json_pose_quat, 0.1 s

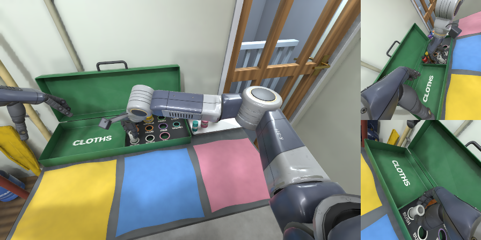R 546 86 67, 0 0 -100, 87 50 0, 21, tips 15 29 124, 23 66 125, 6 65 125, -11 43 56, -22 42 51. L 502 297 202, -1 0 -100, -71 71 0, 96, tips 15 12 123, 21 -106 124, 4 -106 125, -13 -107 122, -28 -104 102. Base. Head -12 42. Camera 116 -16 503, 72 -15 -67, -21 -98 0
{"right": {"position": [0.546, 0.086, 0.067], "rotation": [0.000, -0.501, -0.865, -0.001], "gripper": 0.021, "thumb": [0.015, 0.029, 0.124], "index": [0.023, 0.066, 0.125], "middle": [0.006, 0.065, 0.125], "ring": [-0.011, 0.043, 0.056], "little": [-0.022, 0.042, 0.051]}, "left": {"position": [0.502, 0.297, 0.202], "rotation": [0.003, 0.382, -0.924, 0.001], "gripper": 0.096, "thumb": [0.015, 0.012, 0.123], "index": [0.021, -0.106, 0.124], "middle": [0.004, -0.106, 0.125], "ring": [-0.013, -0.107, 0.122], "little": [-0.028, -0.104, 0.102]}, "base": [0.000, 0.000, 0.000], "head": [-0.208, 0.735]}

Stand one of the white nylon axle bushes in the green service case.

{"right": {"position": [0.546, 0.086, 0.066], "gripper": 0.006, "thumb": [0.016, 0.040, 0.121], "index": [0.022, 0.060, 0.124], "middle": [0.006, 0.060, 0.123], "ring": [-0.011, 0.043, 0.055]}, "head": [-0.209, 0.737]}
